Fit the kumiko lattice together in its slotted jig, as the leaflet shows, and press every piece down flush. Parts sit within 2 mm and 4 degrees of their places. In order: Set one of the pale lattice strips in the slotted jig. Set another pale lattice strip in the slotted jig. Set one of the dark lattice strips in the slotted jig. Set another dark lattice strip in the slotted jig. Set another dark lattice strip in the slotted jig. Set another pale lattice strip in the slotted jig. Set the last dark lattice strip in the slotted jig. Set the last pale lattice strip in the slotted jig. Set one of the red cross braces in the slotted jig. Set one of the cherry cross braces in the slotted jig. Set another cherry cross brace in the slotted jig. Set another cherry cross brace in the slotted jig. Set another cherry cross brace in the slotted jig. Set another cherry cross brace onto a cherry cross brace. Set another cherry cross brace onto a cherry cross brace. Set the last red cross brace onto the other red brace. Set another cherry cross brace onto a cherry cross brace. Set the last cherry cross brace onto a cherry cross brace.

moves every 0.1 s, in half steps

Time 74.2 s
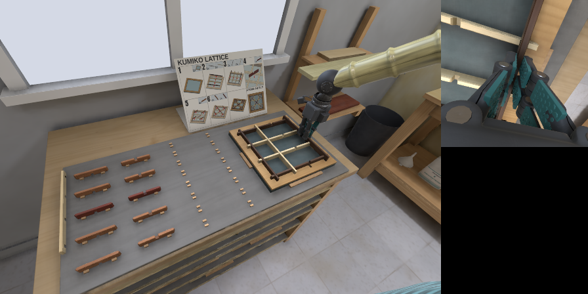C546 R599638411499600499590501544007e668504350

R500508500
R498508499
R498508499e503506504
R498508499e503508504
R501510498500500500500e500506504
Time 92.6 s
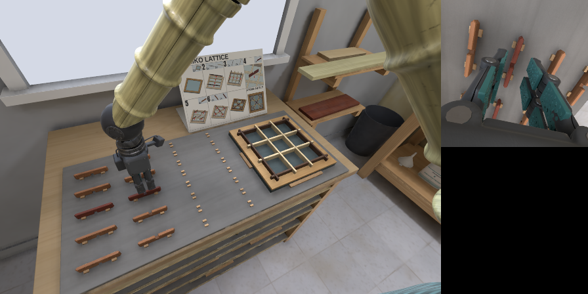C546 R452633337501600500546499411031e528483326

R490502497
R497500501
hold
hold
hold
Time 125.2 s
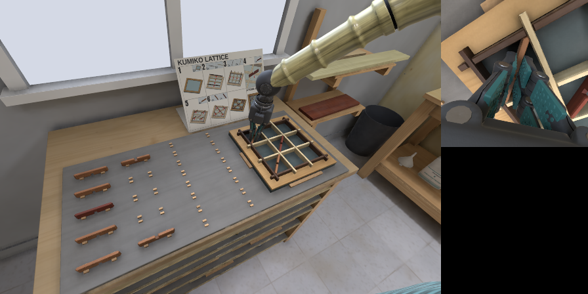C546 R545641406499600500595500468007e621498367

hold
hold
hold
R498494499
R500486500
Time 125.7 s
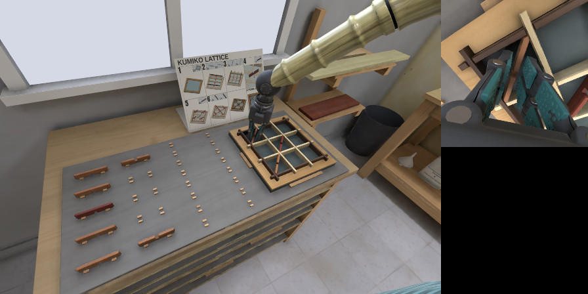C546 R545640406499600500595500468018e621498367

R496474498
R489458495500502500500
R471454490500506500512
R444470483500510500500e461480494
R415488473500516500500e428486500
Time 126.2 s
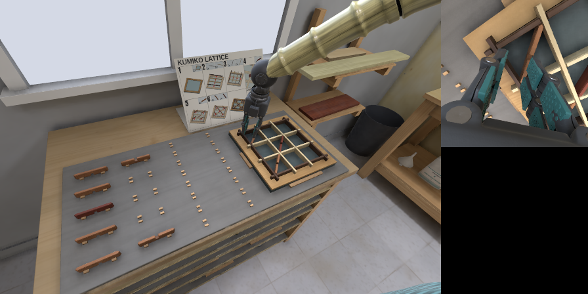C546 R537632403499600500593501463031e618493364

R394496467500522500500e402486500
R384498464500524500500e387486497
R381498461500524500500e385490494
R381498461500524500500e389496489
R380498463500524500500e391500486
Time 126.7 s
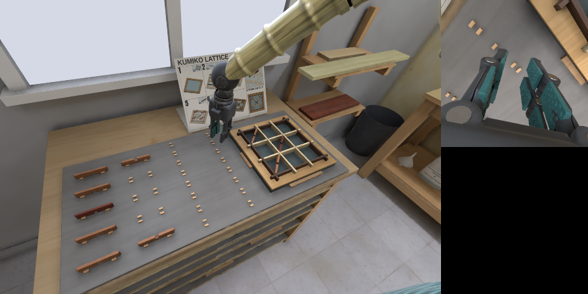C546 R506631393500600500582499443031e589490362

R380498463500524500500e393502482
R380500463501522503500e394504479
R381500461501522503500e398508476
R381498461499524502500e402512473
R380498463499524502500e403516470
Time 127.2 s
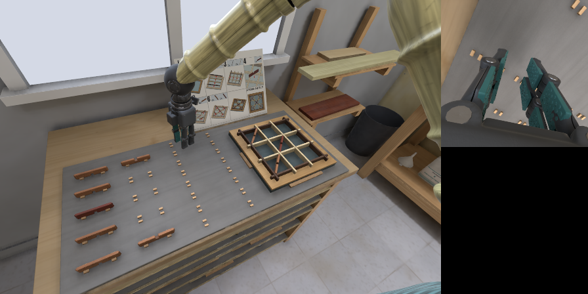C546 R473631383500600499567499426031e559492356

R380498463502524501500e404518468
R381500461502524501500e405522466
R382500463501524503500e409526463
R390504465499522502500e415530464
R403508470500518500500e426532470
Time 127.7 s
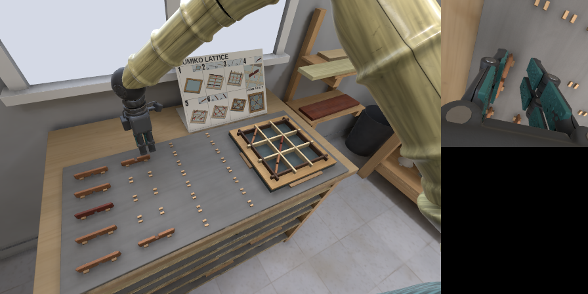C546 R442632372501600499550499413031e534498346

R427510477502514501500e443528476
R458510486501508503500
R483506494501504503500
hold
hold
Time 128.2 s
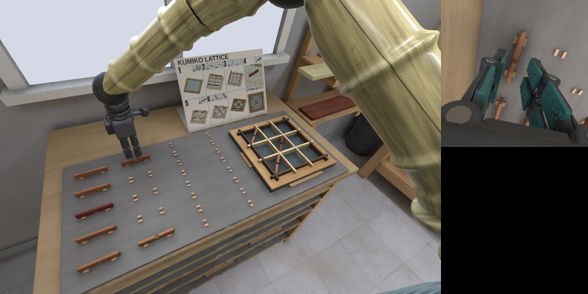C546 R434634370500600500545500410031e525503343

R500498500500500500500
hold
R500500500
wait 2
R502500501
hold
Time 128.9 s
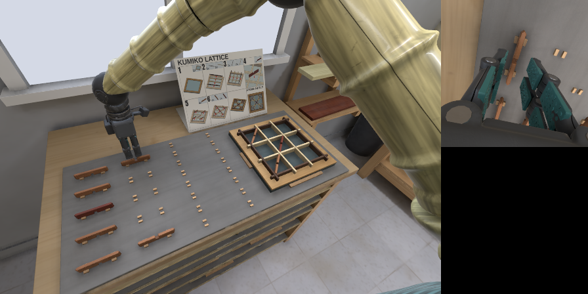C546 R434634370500600500545500410031e525503343

hold
hold
R501510498
R501524498
R501536498
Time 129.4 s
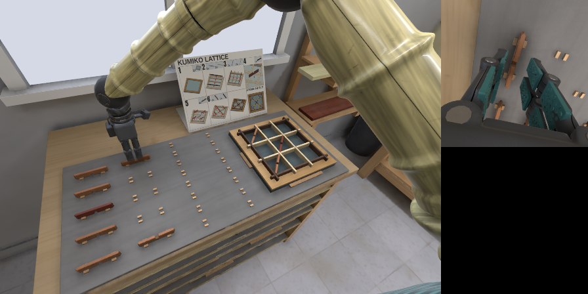C546 R434637370500600500545500410031e524504343

R500540500
R500538500
R501530498
R501516498
R501506498e503506508
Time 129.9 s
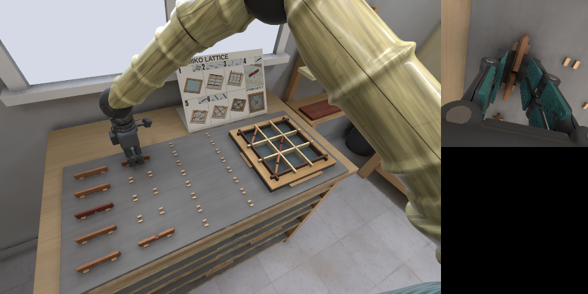C546 R434645370500600500545500410031e521509344

R500502500e505504507
hold
hold
R500498500500500500470
hold
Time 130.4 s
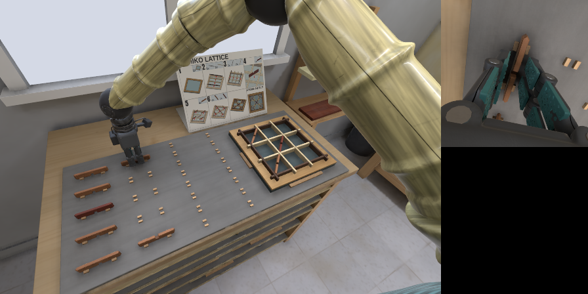C546 R434645370500600500545500410014e522509345

hold
hold
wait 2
R501490498
R501476498
R502448501
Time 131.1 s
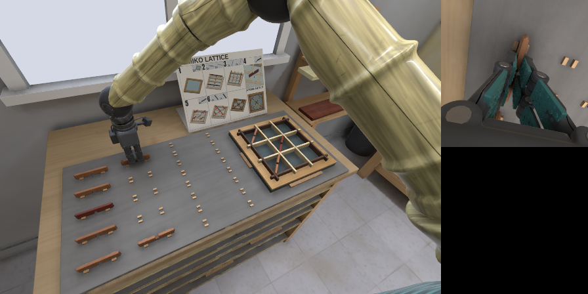C546 R434643370500600500545500410007e523508344

R508426502
R530428511500496500500e545454504
R557448520500490500500
R589474533498486499500
R611492542498484499500e587470537
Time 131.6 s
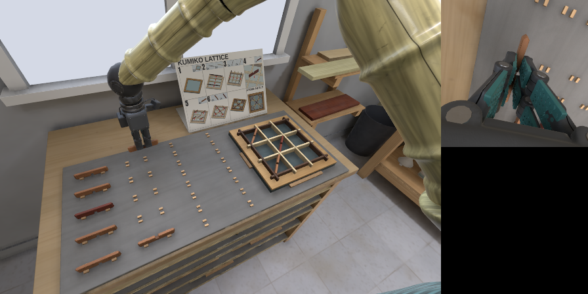C546 R443628373500600500549500413007e536495346

R621500545498482499500e597476544
R625500545498482499500e598478540
R623500544501480498500e599480534
R623500544501480498500e599484529
R623500544501482498500e600488528
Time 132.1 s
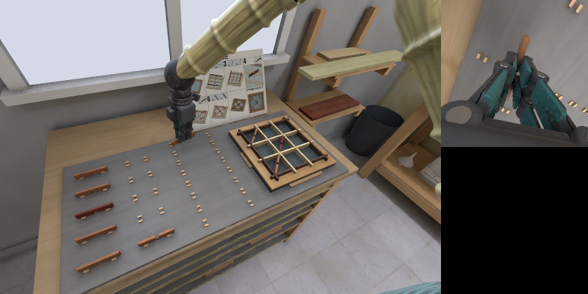C546 R476628385499600500563500423007e563490356

R624498546501482498500e604492525
R624500546499480497500e605496523
R623500544499482497500e606498520
R623500544501482498500e608502516
R623500544500480500500e611506511
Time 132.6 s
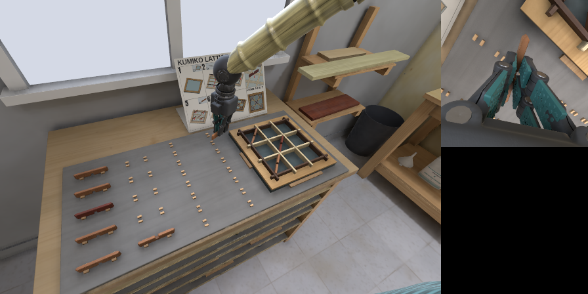C546 R513628399500600500577500436007e593488362

R624500546500482500500e611510506
R623500546501482498500e610512503
R623500544501482498500e610516499
R623498544501480498500e610520495
R625498545499480497500e607524491
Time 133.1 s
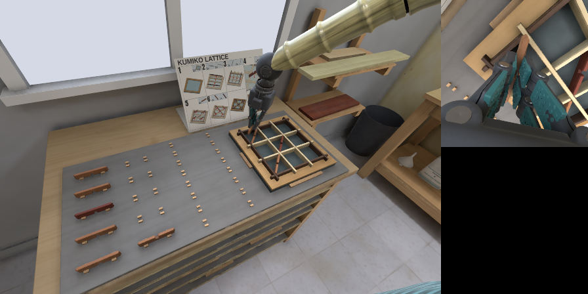C546 R546628411499600500587501452007e625493362

R625500545499482497500e605528487
R621502545501482498500e599530485
R613506543501484498500e590532485
R589514533501486498500e564530492
R563524522501490498500e539526497
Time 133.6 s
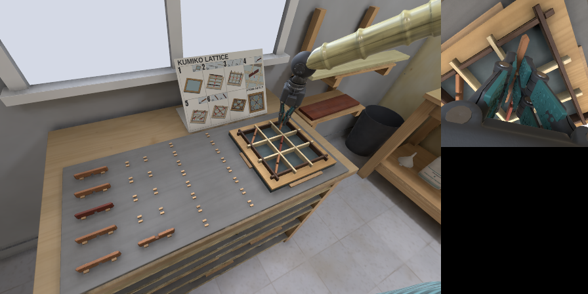C546 R577630422499600499594501466007e651502359

R531520513e513514502
R511512505e500506504
R500504500e496500503
Re497500501
hold
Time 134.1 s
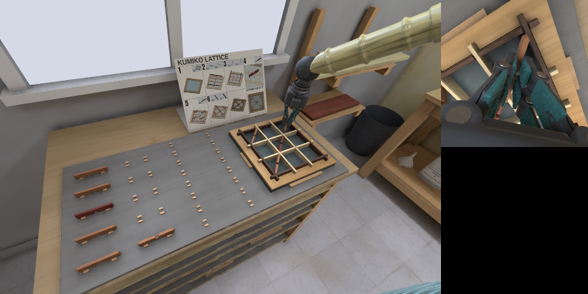C546 R581634424499600500595500468007e653504359

hold
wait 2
R498498499
R496496498
hold
hold
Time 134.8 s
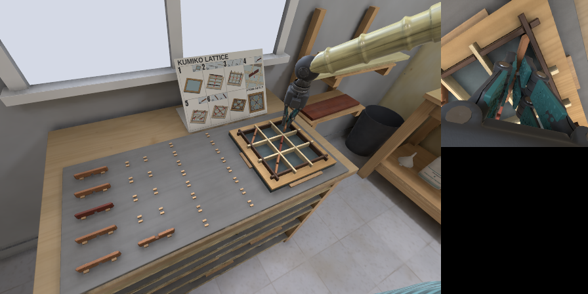C546 R581633424499600500595500468007e653503359

hold
R501500498
R501504498
R500508500
R500510500501498498500
R498508499
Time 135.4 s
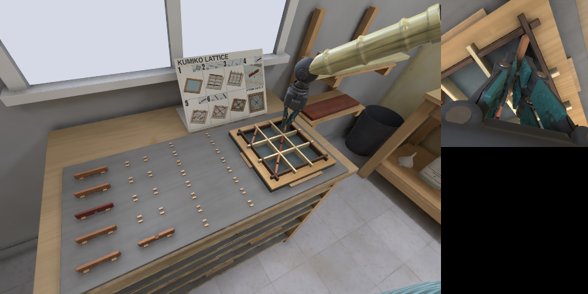C546 R581635424500600500595500469007e652504360

R499508497500500500500
R499508497
R500508500
R500510500
R498510499e502510505
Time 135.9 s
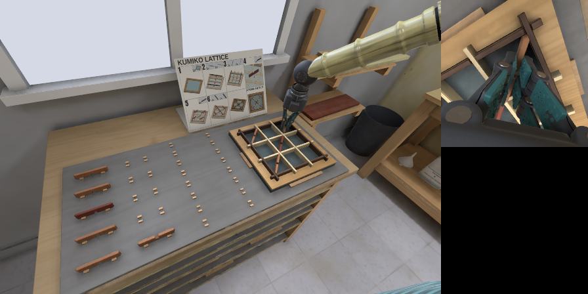C546 R581637424500600500595500468007e651505361

R499508497
R499508497
R498508499
R498510499
R498508499
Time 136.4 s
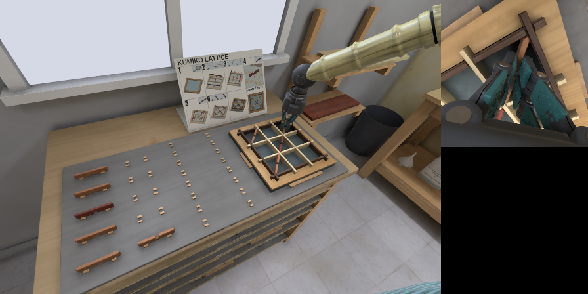C546 R581640424500600500595500468007e651506362

R500508500
R500510500
R500512500
R500500500
hold
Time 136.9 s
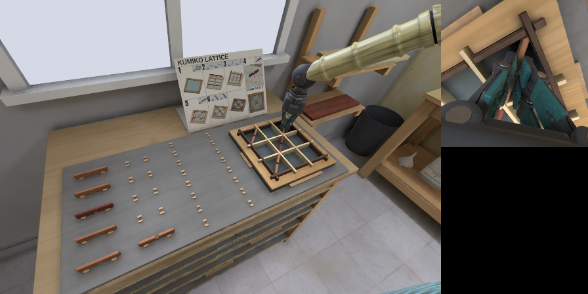C546 R581640424500600500595500468007e650506362

hold
hold
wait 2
R499500497500500500511
hold
hold
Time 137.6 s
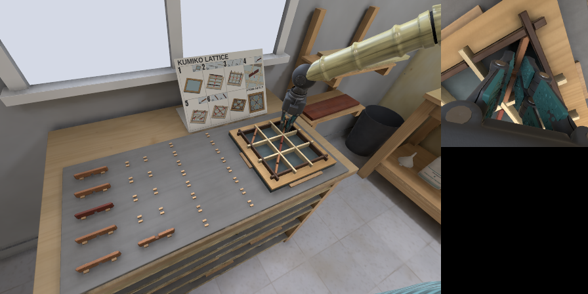C546 R581641424500600500595500468018e650506362

hold
R500494500
R500484500
R496470496
R488456487500502500500
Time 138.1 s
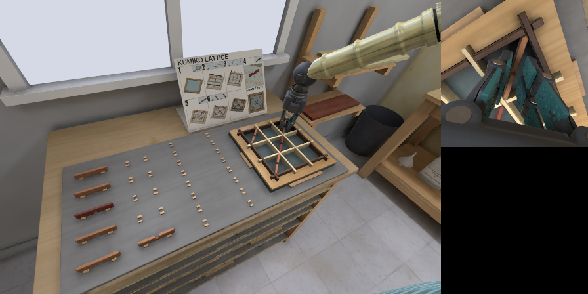C546 R581638424500600500595500468019e651505361

R470458470500506500512e492470485
R450474448500510500500e474466489
R431490428501514498500e449460495
R415496415500516500500e432454497
R410496406500516500500e421452496
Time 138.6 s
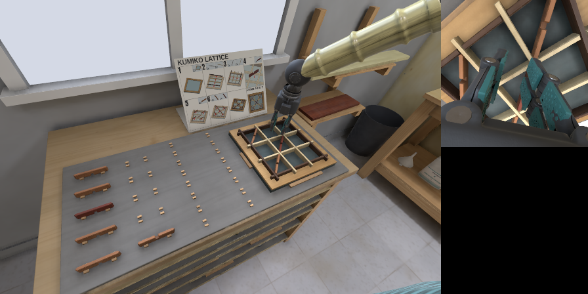C546 R569632411500600501592500460031e641494358

R410498403500516500500e413454495
R411500404499518502500e408456492
R410498406497518501500e402458489
R409498405497518501500e397462487
R408498407499518502500e394464483
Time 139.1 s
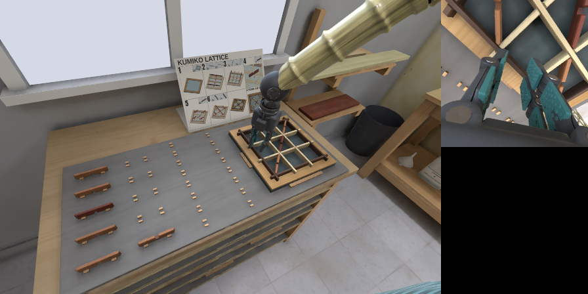C546 R543632383501600500583500444031e614481355

R409498405499518502500e391466477
R409498405499516502500e389470471
R409500405499516502500e390474465
R408498407499518502500e390478461
R409498405499518502500e393482455
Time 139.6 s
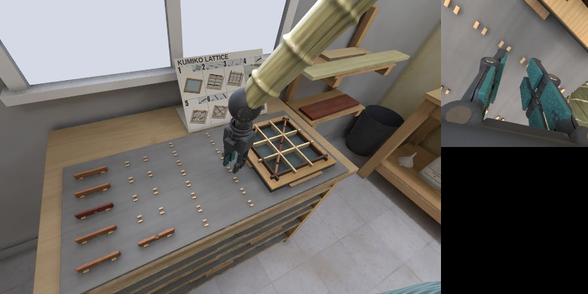C546 R519632357501600501573500431031e582472346

R409498405499518502500e395484450
R409498405499518502500e397488446
R409498405497518501500e402492445
R406498406497516501500e408496443
R406498406499516502500e412500438
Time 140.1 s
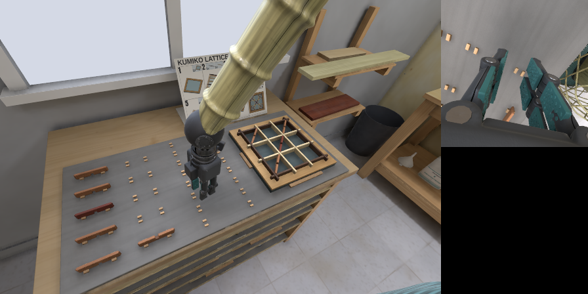C546 R495632331501600500560499420031e553469329

R407498404499518502500e418502437
R409500405499518502500
R414502412499516502500e419502420
R423506421499514502500e427506426
R440508441498510504500e449510450
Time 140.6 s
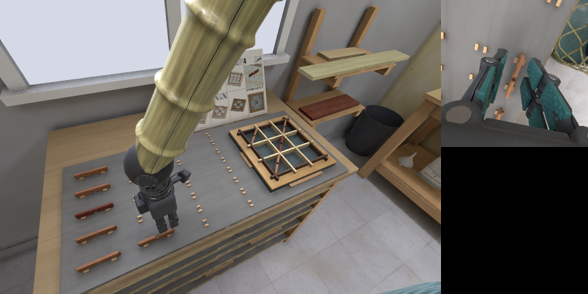C546 R474632309501600501548500412031e531470309

R465508467498506504500e471510477
R486506488
R495502497
hold
hold
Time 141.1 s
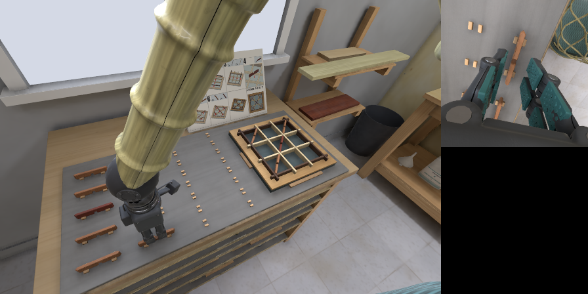C546 R468634303500600500545500411031e526471305

hold
hold
hold
R502500501
hold
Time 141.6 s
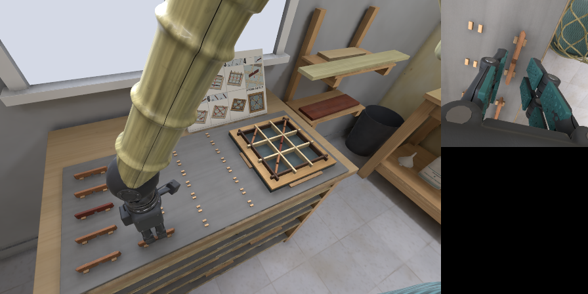C546 R468634303500600500545500411031e527471305

hold
hold
R500510500
R500522500
R500536500500502500500e479524512
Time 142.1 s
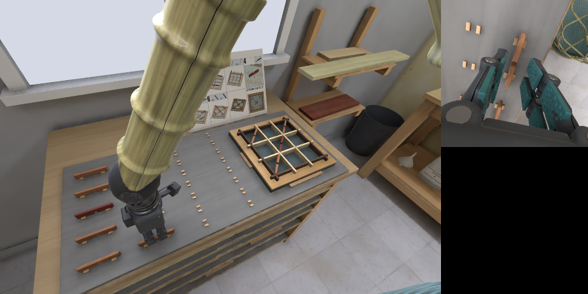C546 R468637303500600500545500411031e525473305

R500542500e476530521
R500538500e477528515
R500526500
R501516498
R499508497500500500500e496508507
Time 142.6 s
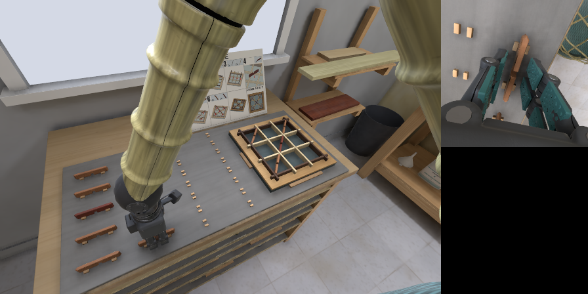C546 R468645303500600500544500410031e520478308

R500502500
hold
hold
R499500497500500500470
hold
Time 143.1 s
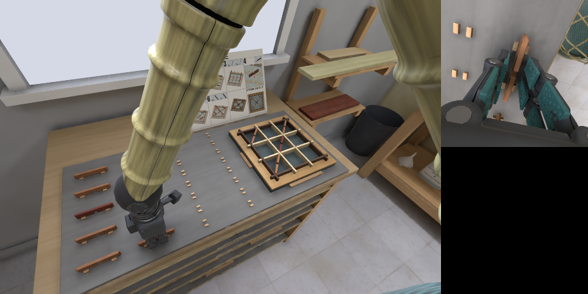C546 R468645303500600500544500410014e520479310

hold
hold
hold
hold
R500490500
R500474500e513482488
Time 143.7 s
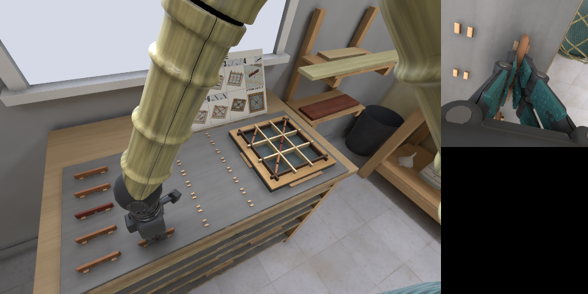C546 R468644303500600499544499410007e520479309

R502448501e531464482
R509428504500498500500e553454493
R530432517500494500500e569456514
R552450535499492497500e574464530
R577474552499488497500e567470527
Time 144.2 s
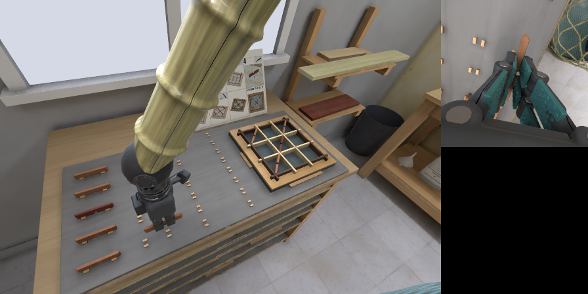C546 R476629308500600500548500412007e535468310

R598490564500484500500e565472526
R609498568500482500500e572478538
R613500570501480498500e579486548
R612502571501480498500e583490548
R612502571501480498500e587492546
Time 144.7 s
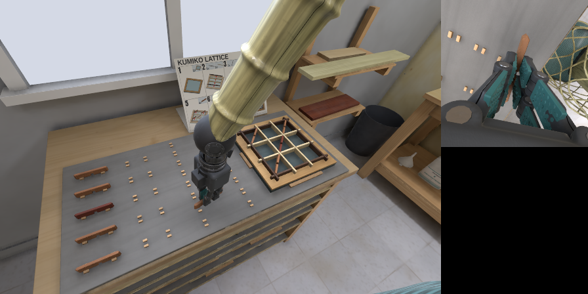C546 R505628327499600499563500423007e556463322

R612500571501480498500e592494544
R612500571503482499500e598496542
R612500571503482499500e603500540
R612500571502482496500e611504537
R612500571502482496500e615510535
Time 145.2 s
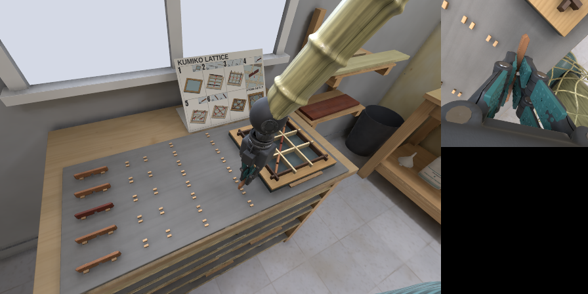C546 R535628346499600499576500435007e586463334

R611500573501480498500e622514529
R611500573501480498500e625516522
R614500572502482496500e631522516
R611500573504482497500e632526508
R611500573503480499500e630530500
